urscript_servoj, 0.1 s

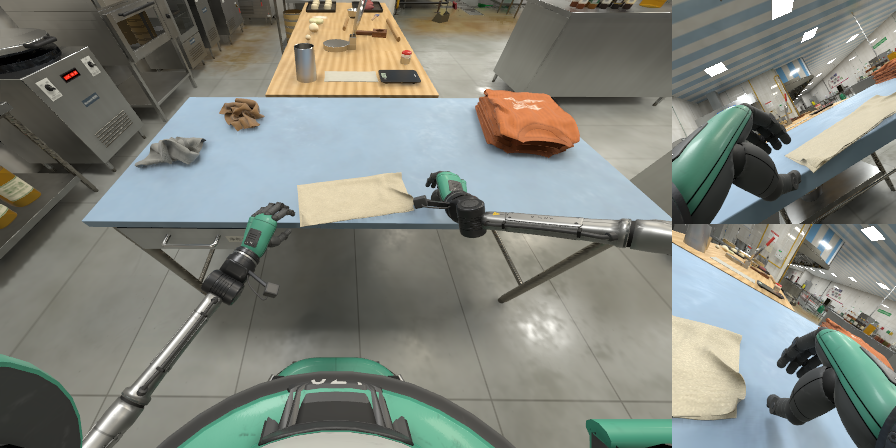R joints 82 60 -114 102 -13 -48 122, 590 -278 848, 50 4 -86, 85 -21 48, 36, tips 15 21 124, 21 72 125, 4 72 125, -13 73 122, -28 75 109. L joints -12 26 -15 108 -2 7 28, 482 128 841, 70 -39 -60, -59 15 -79, 36, tips 14 -22 124, 21 -72 126, 4 -73 125, -13 -73 122, -28 -75 109. Torso joints 278. Base. Head 0 48. Camera 116 0 1324, 60 0 -80, 0 -100 0
servoj([1.4302, 1.0469, -1.9903, 1.7752, -0.2187, -0.8330, 2.1334]) # right
rq_move(159) # right
set_thumb([0.015, 0.021, 0.124]) # right
set_index([0.021, 0.072, 0.125]) # right
set_middle([0.004, 0.072, 0.125]) # right
set_ring([-0.013, 0.073, 0.122]) # right
set_little([-0.028, 0.075, 0.109]) # right
servoj([-0.2060, 0.4552, -0.2690, 1.8859, -0.0312, 0.1148, 0.4941]) # left
rq_move(160) # left
set_thumb([0.014, -0.022, 0.124]) # left
set_index([0.021, -0.072, 0.126]) # left
set_middle([0.004, -0.073, 0.125]) # left
set_ring([-0.013, -0.073, 0.122]) # left
set_little([-0.028, -0.075, 0.109]) # left
set_torso([0.278])
set_base([0.000, 0.000, 0.0000])
set_head([-0.0004, 0.8378])

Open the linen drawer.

servoj([1.5348, 1.1145, -2.0519, 1.7992, -0.1667, -0.6708, 2.0366]) # right
rq_move(150) # right
set_thumb([0.015, 0.020, 0.124]) # right
set_index([0.021, 0.074, 0.125]) # right
set_middle([0.004, 0.074, 0.125]) # right
set_ring([-0.013, 0.075, 0.122]) # right
set_little([-0.028, 0.077, 0.109]) # right
servoj([-0.2553, 0.4887, -0.2366, 1.9343, -0.0189, 0.1186, 0.5058]) # left
rq_move(149) # left
set_thumb([0.015, -0.019, 0.124]) # left
set_index([0.021, -0.074, 0.125]) # left
set_middle([0.004, -0.074, 0.125]) # left
set_ring([-0.013, -0.075, 0.122]) # left
set_little([-0.028, -0.077, 0.109]) # left
set_torso([0.277])
